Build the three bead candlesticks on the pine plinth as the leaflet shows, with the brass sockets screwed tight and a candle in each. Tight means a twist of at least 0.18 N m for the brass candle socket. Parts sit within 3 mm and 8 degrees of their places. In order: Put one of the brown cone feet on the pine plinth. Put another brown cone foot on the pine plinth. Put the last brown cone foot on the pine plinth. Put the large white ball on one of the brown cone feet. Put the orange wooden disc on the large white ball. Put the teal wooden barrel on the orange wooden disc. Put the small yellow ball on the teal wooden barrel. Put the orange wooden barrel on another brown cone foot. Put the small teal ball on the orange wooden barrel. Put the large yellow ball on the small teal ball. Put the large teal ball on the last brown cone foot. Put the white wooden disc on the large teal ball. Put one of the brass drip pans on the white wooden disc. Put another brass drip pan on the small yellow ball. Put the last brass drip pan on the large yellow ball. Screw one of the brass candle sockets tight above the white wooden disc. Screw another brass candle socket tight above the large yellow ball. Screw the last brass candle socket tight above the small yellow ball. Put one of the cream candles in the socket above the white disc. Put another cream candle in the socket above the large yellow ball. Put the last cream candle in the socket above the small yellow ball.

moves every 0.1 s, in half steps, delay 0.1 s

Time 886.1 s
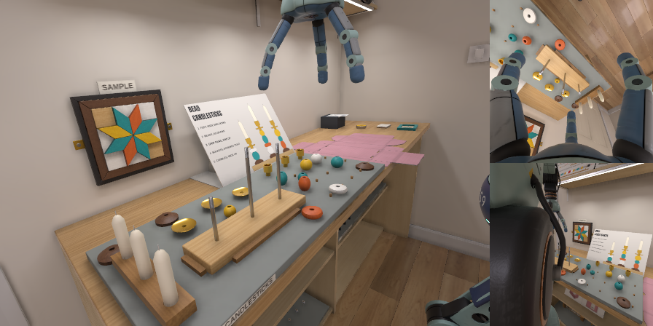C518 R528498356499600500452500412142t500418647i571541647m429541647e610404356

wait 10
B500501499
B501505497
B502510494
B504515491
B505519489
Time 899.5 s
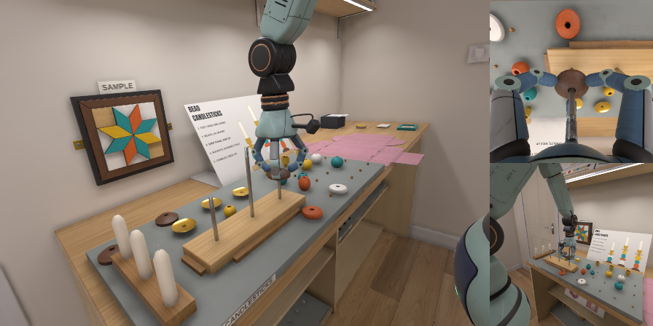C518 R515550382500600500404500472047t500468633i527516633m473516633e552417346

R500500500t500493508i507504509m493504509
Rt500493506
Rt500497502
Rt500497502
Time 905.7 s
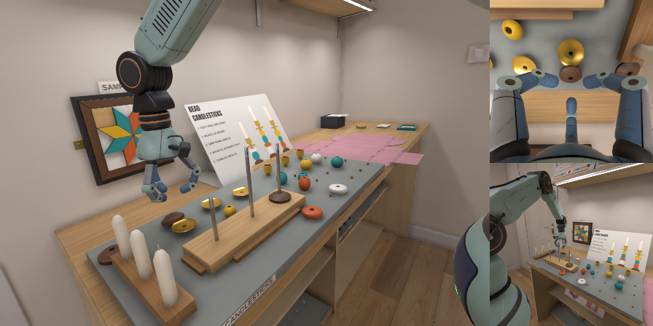C518 R456550368499600500404499471039t500471632i523514631m477514632e521441342

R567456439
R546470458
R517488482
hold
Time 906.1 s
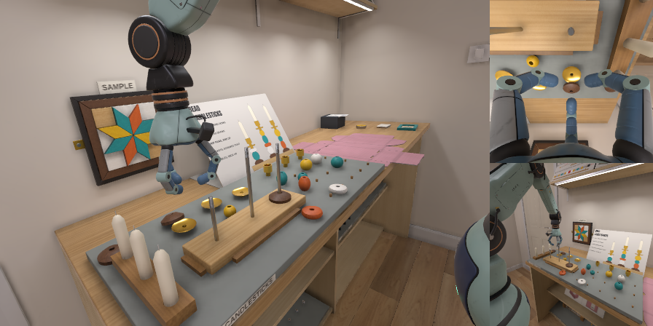C518 R467542357499600501404499471043t500470633i526515632m475515633e532426335

R498502500m499500500
R492504510498500498500t500496502i503502502m496502502
R475512528493500495500
R456522544487500488500
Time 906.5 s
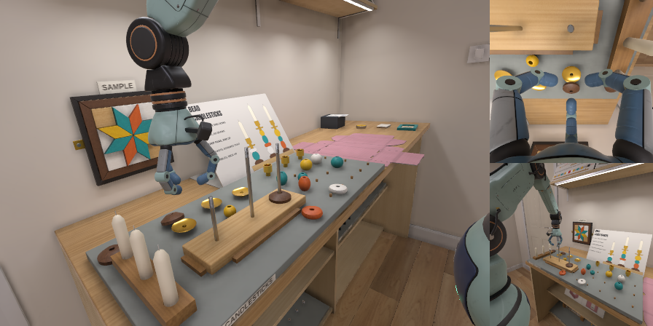C518 R466543359501600499404500471047t500468634i527516633m473516633e531427336

R442528555480500484500t500499500
R442530557478500482500
R449530551480500484500
R456530544483500485500
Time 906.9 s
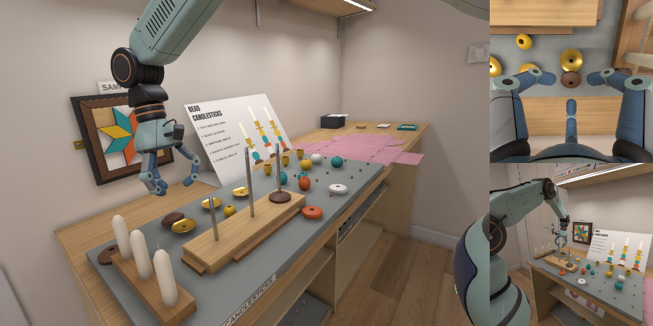C518 R454549370514598485405508470051t500466634i529517634m471517634e519447345

R471538528490500490500
R487546515
R495528503
R498510500
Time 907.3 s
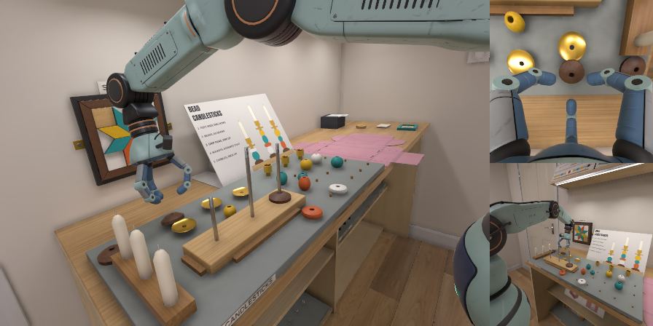C518 R449557375520596479406513470051t500466634i529517634m471517634e512472351

hold
hold
R503518495
R506536491
R508542488
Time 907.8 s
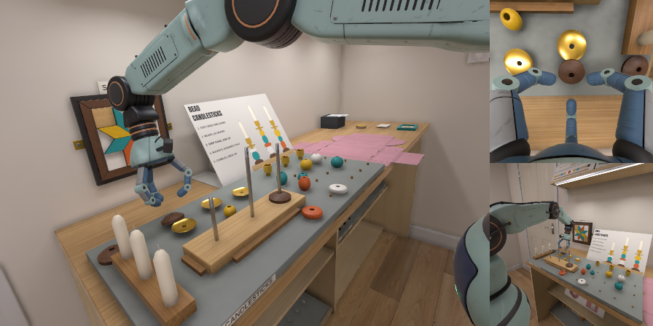C518 R449558375519596479405512470051t500466634i529517634m471517634e511473351

R506538491
R507530494
R505522497
R502510498
